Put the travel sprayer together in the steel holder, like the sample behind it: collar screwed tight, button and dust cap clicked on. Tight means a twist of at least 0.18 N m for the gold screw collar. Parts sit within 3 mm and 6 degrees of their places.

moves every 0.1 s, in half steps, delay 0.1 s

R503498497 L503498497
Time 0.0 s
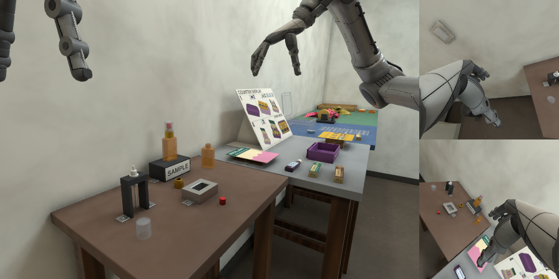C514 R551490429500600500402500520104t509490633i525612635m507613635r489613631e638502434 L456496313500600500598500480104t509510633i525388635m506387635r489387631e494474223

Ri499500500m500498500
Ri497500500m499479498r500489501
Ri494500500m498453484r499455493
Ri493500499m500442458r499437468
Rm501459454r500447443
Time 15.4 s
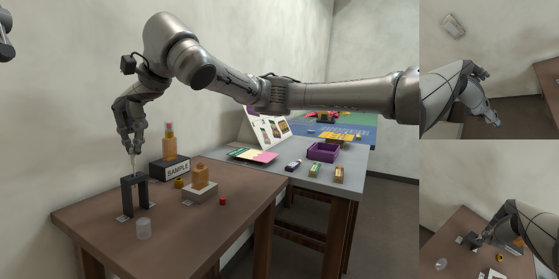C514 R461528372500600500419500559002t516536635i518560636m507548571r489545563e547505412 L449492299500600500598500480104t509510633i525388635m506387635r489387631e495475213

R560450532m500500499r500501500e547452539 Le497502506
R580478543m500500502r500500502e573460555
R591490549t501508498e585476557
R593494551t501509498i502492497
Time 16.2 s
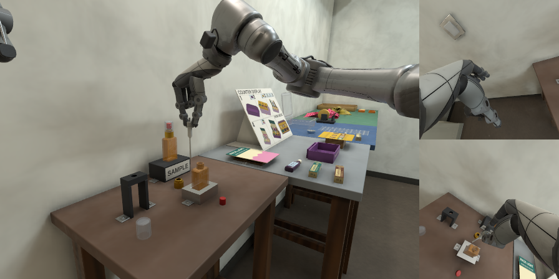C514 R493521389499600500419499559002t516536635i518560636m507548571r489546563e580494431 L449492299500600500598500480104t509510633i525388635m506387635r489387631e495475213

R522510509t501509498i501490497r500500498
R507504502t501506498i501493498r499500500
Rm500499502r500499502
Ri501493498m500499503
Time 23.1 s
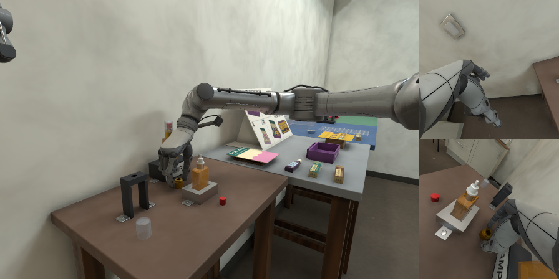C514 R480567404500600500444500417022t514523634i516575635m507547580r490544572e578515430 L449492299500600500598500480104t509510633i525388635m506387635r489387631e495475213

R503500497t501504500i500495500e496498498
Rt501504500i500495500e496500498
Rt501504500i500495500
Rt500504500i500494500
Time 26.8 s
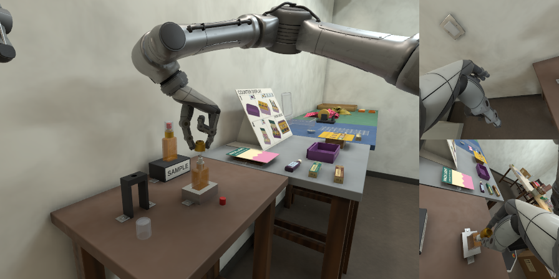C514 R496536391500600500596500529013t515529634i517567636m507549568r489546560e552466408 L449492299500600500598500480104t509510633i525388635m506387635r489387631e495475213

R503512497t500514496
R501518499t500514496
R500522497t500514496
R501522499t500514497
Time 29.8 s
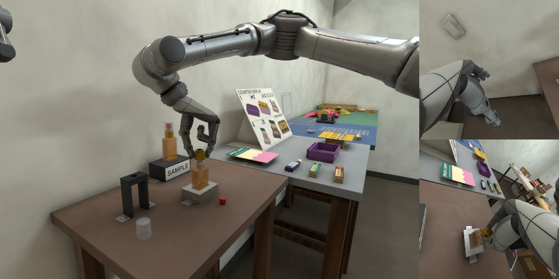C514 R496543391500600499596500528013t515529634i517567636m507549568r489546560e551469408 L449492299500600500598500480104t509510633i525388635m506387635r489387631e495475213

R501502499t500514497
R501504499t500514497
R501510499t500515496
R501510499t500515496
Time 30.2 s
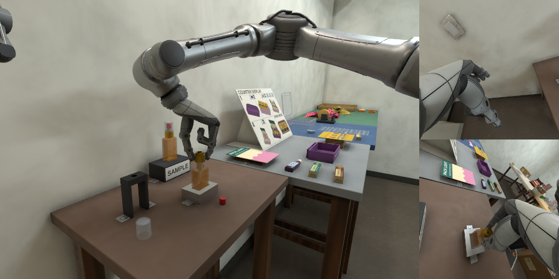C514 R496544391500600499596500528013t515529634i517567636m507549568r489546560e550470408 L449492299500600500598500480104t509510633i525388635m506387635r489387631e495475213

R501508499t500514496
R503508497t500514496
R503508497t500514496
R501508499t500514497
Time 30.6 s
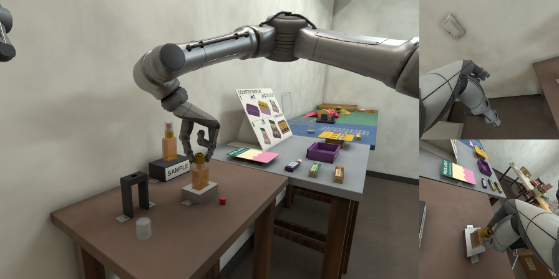C514 R496545391500600499596501528013t515529634i517566635m507549568r489546560e550470408 L449492299500600500598500480104t509510633i525388635m506387635r489387631e495475213

Rt500514497
Rt500514497
Rt500515497
R501506499t500515497
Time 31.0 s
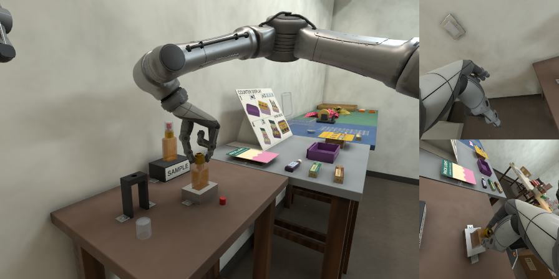C514 R496545391500600499596500528013t515528634i517566635m507549568r489546560e550470408 L449492299500600500598500480104t509510633i525388635m506387635r489387631e495475213

R501496499t500515497
R501488499t500515496
R501482499t500515496
R503480497t500515496
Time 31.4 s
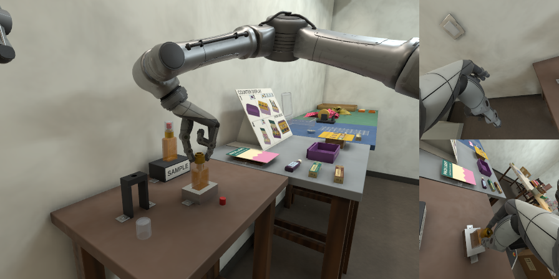C514 R496543391500600499596500528013t515529634i517567636m507549568r489546560e550470408 L449493299500600500598500480104t509510633i525388635m506387635r489387631e495475213

R503486497t500514496
R503492497t500514496
R501496499t500514496
Rt500514496
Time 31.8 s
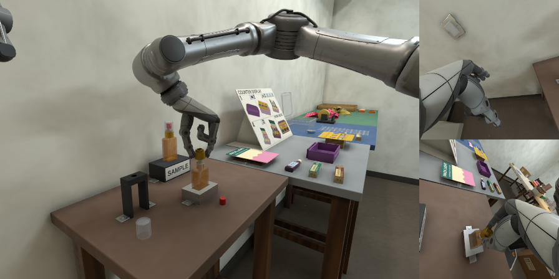C514 R496541391500600499596501528013t515529634i517567636m507549568r489546560e551469408 L449492299500600500598500480104t509510633i525388635m506387635r489387631e495475213

Rt500514496
Rt500514496
Rt500514496
R503504497t500514497
R503508497500502500500t499514497
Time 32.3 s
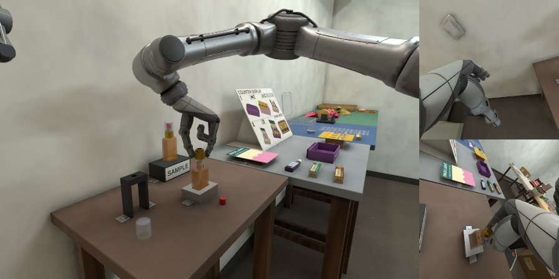C514 R496542391500600499596500528013t515529634i517567636m507549568r489546560e551469409 L449492299500600500598500480104t509510633i525388635m506387635r489387631e495475213

R501506499t499514497
R501502499t499515496
R501504499t499515496
R501510499t499515496
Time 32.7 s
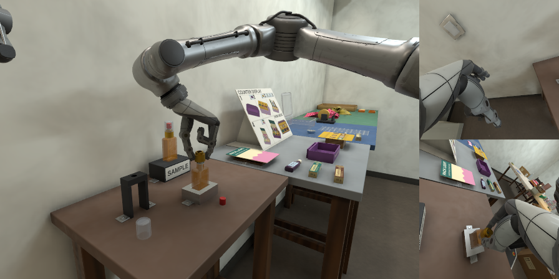C514 R496543391500600499596500527013t515529634i517567636m507549568r489546560e550470409 L449492299500600500598500480104t509510633i525388635m506387635r489387631e495475213

R501510499t499514496
R503508497t499514496e492502494
R503508497t499514496
R501508499t499514497
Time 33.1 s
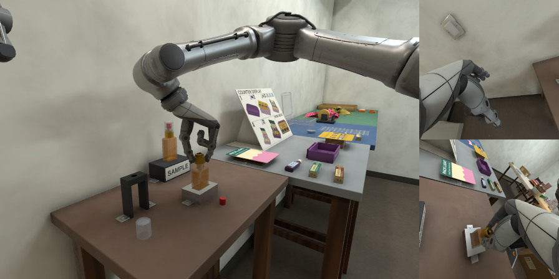C514 R496545391500600499596500527013t515529634i517566635m507549568r489546560e550470408 L449492299500600500598500480104t509510633i525388635m506387635r489387631e495475213

Rt499514497
Rt499514497
Rt499516496
Rt499516496
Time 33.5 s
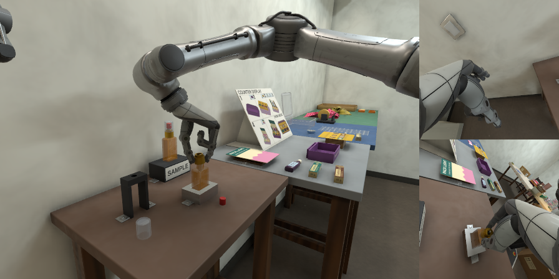C514 R496545391500600499596500527013t515528634i517566635m507549568r489546560e550470408 L449492299500600500598500480104t509510633i525388635m506387635r489387631e495475213

Rt499516496
R501496499t499515497
R501486499t499515497
R501482499t499515496
R503480497t499515496
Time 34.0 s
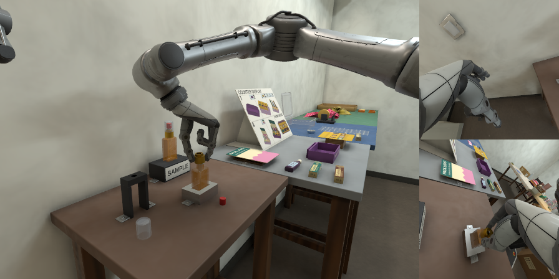C514 R496543391500600499596500527013t515529634i517567636m507549568r489546560e550469408 L449493299500600500598500480104t509510633i525388635m506387635r489387631e495475213

R503486497t499515496
R503492497t499514496
Rt499514496
Rt499514496
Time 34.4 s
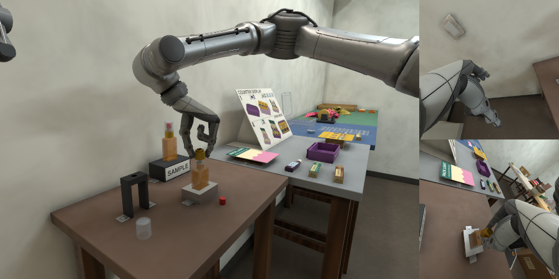C514 R496542391500600499596500527013t515529634i517567636m507549568r489546560e551469408 L449492299500600500598500480104t509510633i525388635m506387635r489387631e495475213

R501498499t499514496
Rt499514496
Rt499514496
R501504499t499514496
R503508500t499514496
R503508500501500501500t499514497
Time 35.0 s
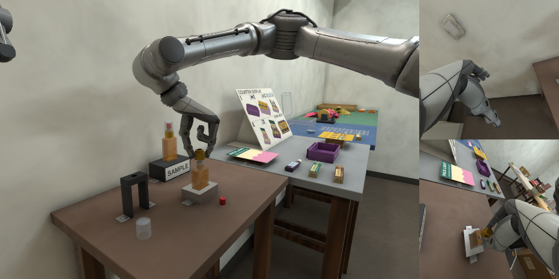C514 R496543391500600499596500527013t515529634i517567636m507549568r489546560e551469408 L449492299500600500598500480104t509510633i525388635m506387635r489387631e495475213

R503504497t499514497
R503504497t499514497
R501508499t499515496
R501510499t499515496
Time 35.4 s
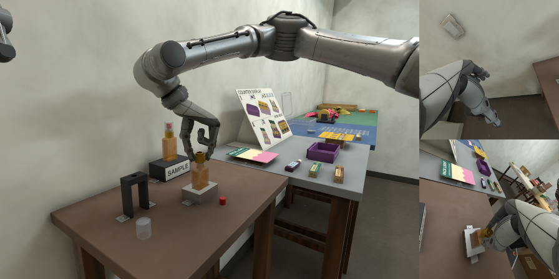C514 R496544391499600499596501527013t515529634i517567636m507549568r489546560e550470409 L449492299500600500598500480104t509510633i525388635m506387635r489387631e495475213

R501508499t499515496
R503506497t499514496
R503504497t499514496
Rt499514496
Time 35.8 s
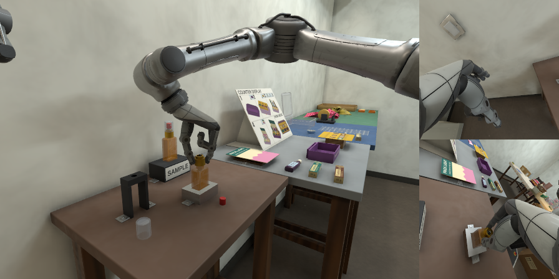C514 R496546391499600499596501527013t515529634i516567636m507549568r489546560e550471409 L449492299500600500598500480104t509510633i525388635m506387635r489387631e495475213

Rt499514497
Rt499514497
Rt499514497
R501500499500506500500t499514497
R500500497500536500500t499514497e490502493
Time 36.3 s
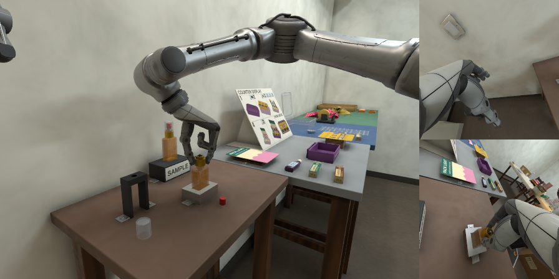C514 R496546391499600499597501526013t515529634i516567636m507549568r489546560e550471409 L449492299500600500598500480104t509510633i525388635m506387635r489387631e495475213

R502498496500568500500t499514496
R502498496500592500500t499514496i503485495e503504503
R501498499499604499500t499514496
R501498499499608499500t498514497e525502521
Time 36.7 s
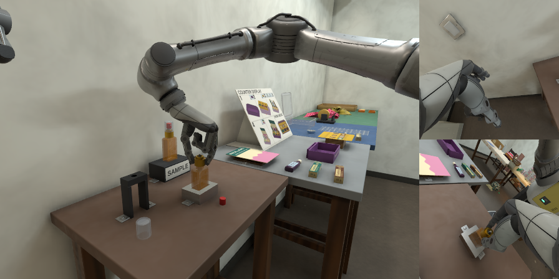C514 R496546390499600500594501466013t515529634i517567636m507549568r489546560e552471410 L449492299500600500598500480104t509510633i525388635m506387635r489387631e495475213

R500498497500610500500t499514497
R500496497499608501500t499514497e554492535
R502498496499608501500t499514496i501486495
R500498497499610501500t499515496e575484537
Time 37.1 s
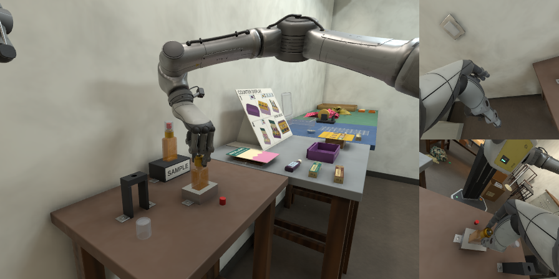C514 R496546390500600502532502405013t515529634i517567635m507549568r489546560e564469418 L449492299500600500598500480104t509510633i525388635m506387635r489387631e495475213

R501496499499610501500t499515496
R501496499497610503500t499514496e582474527
R500498500497608503500t499514496
R500498500500602503500t499514496
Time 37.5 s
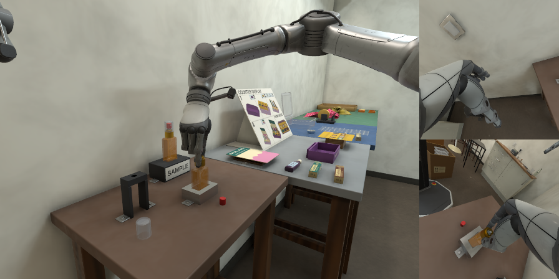C514 R495546391501600501454502411013t515529634i517567635m507549568r489546560e581463423 L449492299500600500598500480104t509510633i525388635m506387635r489387631e495475213

R500498500500594503500t499514497
R500498497500580503500t499514497e540464493
R502498496500564503500t499514497
R502498496501552504500t499515497
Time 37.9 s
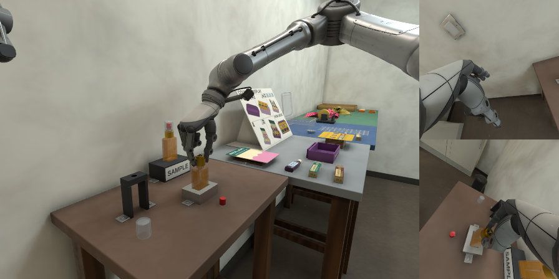C514 R495546391502600501417502444013t515529634i517567635m507549568r489546560e590455422 L449492299500600500598500480104t509510633i525388635m506387635r489387631e495475213

R502498496500548503500t499515496e505472487
R503498494501548501500t499515496e516520515
R504500496501560501500t499515496e521558535
R501498499500572503500t499514496e514568536
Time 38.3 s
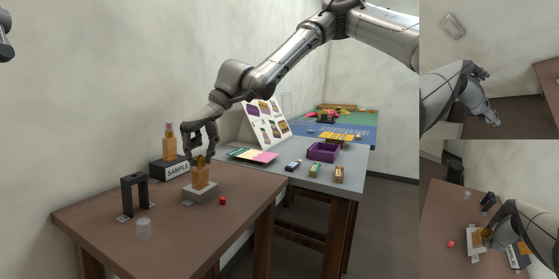C514 R495547390502600501402503479013t515529634i517567635m507549568r489546560e594457424 L449492299500600500598500480104t509510633i525388635m506387635r489387631e495475213

R501496501500582503500t499514496e495556524
R500498500500596503500t499514496
R500498497501604501500t499514497
R500498497503608500500t499514497
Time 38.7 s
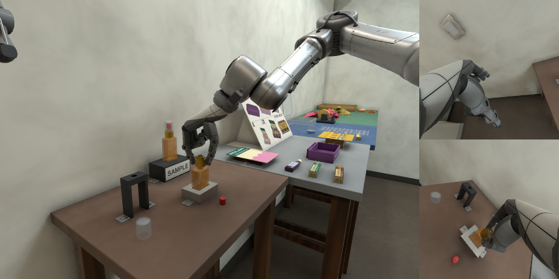C514 R495547391501600499411502545013t515529634i517567635m507549568r489546560e588463426 L449492299500600500598500480104t509510633i525388635m506387635r489387631e495475213

R501498499503608500500t499514497e399474455
R504498499503608500500t499515496
R504496499503608497500t499515496
R504498499502610496500t499515496e401480434
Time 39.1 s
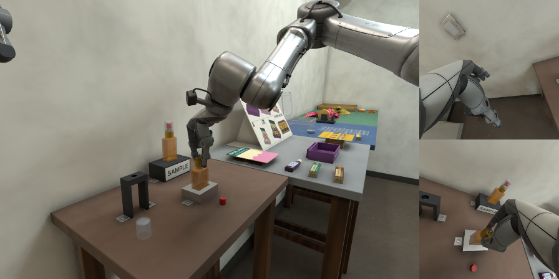C514 R495547391499600498470502595013t515529634i517567635m507549568r489546560e570459417 L449492299500600500598500480104t509510633i525388635m506387635r489387631e495475213

R503498497502606496500t499514496
R504496496503598494500t499514496e425488439
R506498495502576496500t499514496e441488448
R503496494503542497500t499514497
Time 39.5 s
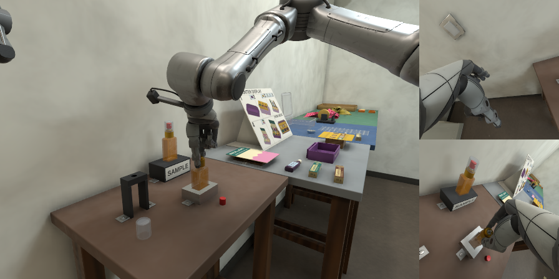C514 R496547391499600498538502593013t515529634i517567635m507549568r489546560e556456406 L449492299500600500598500480104t509510633i525388635m506387635r489387631e495475213

Rt499514497
Rt499514497
Rt499515496
Rt499509498i501491498
R503498497500496500500t500501500i500499500
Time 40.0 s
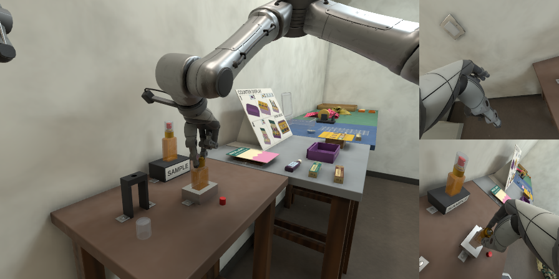C514 R496547391500600499543501590013t515529634i517567635m507549568r489546560e554455404 L449492299500600500598500480104t509510633i525388635m506387635r489387631e495475213

R504498499500494500500t500499500i500501500
R503498500
R501498499500498500500t500499500
R501498499500498500500t500499500i500501500
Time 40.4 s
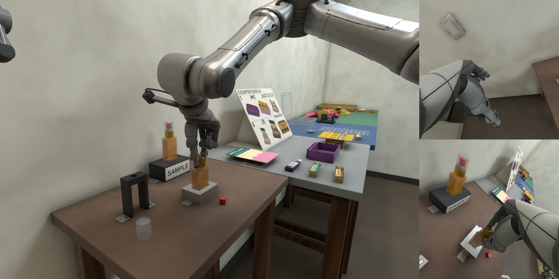C514 R496547391500600499541501591016t515527634i516569636m507549568r489546560e555455404 L449492299500600500598500480104t509510633i525388635m506387635r489387631e495475213

R503498497500484500500t500496500i500504500
R501498499500454500500t499495500i500509500m500500502r500498504
R501496499500424500500i500507500m500499508r500497507
R501496499500404500500t500499500m500500508r500498508e559508546
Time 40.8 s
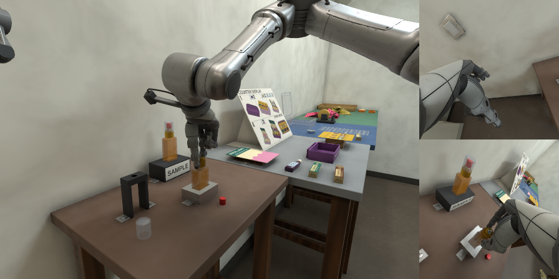C514 R496547391501600499519501598023t514523634i516575636m507548569r489545562e560455409 L449492299500600500598500480104t509510633i525388635m506387635r489387631e495475213

R501498499499394501500t500502500m500500507r500499506
R503498497500392503500m500500502r500500504e587520559
R503498497500392503500m500500502
R502496496499390501500m500500502r500500502
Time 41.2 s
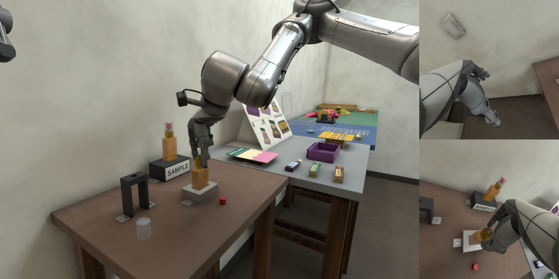C514 R496546391502600500445500584023t514524634i517577636m507548576r489543570e577459420 L449492299500600500598500480104t509510633i525388635m506387635r489387631e495475213

R501498499497390503500
R501498499497392503500m500500502
R501496499497398503500
R501494499497408503500
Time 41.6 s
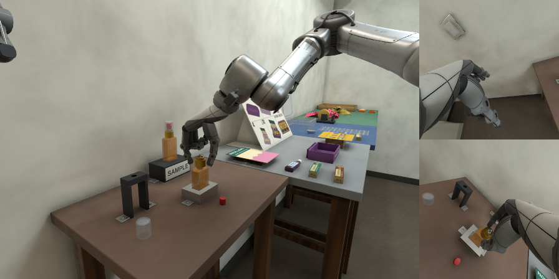C514 R496547391502600501402502519022t514524634i517577636m507548579r489543571e594465427 L449492299500600500598500480104t509510633i525388635m506387635r489387631e495475213

R501496499497420503500m500499501
R500496500497426503500
R497496500499430501500e485500498
R499494499499434501500e477522505
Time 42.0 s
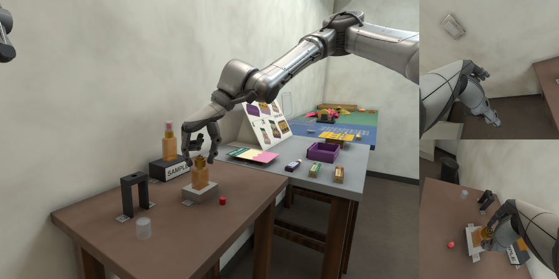C514 R495547391500600501408501461022t514524634i517577636m507547580r489543571e596464427 L449492299500600500598500480104t509510633i525388635m506387635r489387631e495475213

R502498496500430500500e470538509
R502496496499416499500e452546506
R503496494499406499500
R502496493499398499500
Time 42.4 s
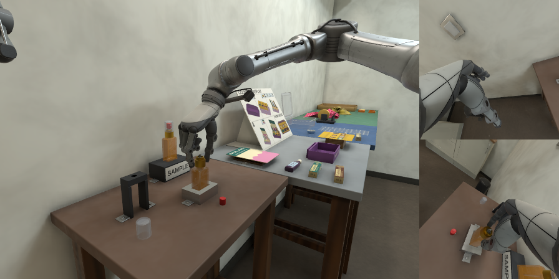C514 R495546391499600501443501418022t514524634i517577636m507547580r489543571e588472429 L449492299500600500598500480104t509510633i525388635m506387635r489387631e495475213

R500496494499394499500e400530477
R500496494499390496500
R502496496500390497500
R503500497503392497500e400524456
